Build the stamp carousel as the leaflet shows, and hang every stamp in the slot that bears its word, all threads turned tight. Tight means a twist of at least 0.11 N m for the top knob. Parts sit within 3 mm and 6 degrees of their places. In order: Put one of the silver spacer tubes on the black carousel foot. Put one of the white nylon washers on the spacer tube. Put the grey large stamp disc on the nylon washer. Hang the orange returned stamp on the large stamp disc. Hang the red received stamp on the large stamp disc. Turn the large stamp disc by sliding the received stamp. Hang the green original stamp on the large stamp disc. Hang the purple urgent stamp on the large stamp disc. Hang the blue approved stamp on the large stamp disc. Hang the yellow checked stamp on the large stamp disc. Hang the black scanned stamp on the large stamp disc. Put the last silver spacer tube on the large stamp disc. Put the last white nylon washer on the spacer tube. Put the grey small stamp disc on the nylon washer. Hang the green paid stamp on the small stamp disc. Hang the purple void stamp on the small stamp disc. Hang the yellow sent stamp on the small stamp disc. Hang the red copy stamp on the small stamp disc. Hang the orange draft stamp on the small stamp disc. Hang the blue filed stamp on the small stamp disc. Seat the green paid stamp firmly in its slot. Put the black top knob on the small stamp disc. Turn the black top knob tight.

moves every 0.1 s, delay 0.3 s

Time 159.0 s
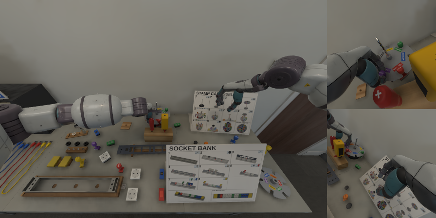C542 R584590365500600500456500590035t521530653i534586655m509586654e671536255 L475640384501600504508504400016t522461653i534424654m509426654e374565305 E500542

R515511491500516500500i500499500 Li500499500
R516512490500517500500 Lt500501500m500499499
R516512490500518499500 Lt500501500i500498499m500498500
R516513490500519499500 Lt500505500i500495499m500494500
R516513491500518499500 L500499500t500507500i500492500m500491501
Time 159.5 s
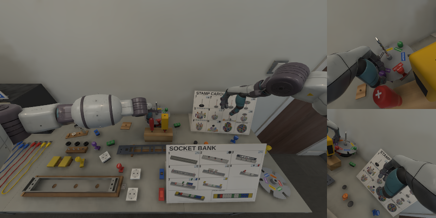C542 R591595361499600500480500598032t521531653i533585655m509584654e673538249 L475640384501600504508504400019t522463653i534422655m509425654e374565305 E500542

R516513490500518499500 L500492501m500492500
R516513490500518500500 L499483501t500503500e498489501
R516512490500518500500 L494475499500501500500m500498500e493484498
R517512490500518499500 L487471496499503501500e486482492
R516513489499518499500 L474471493499505501500e475481481
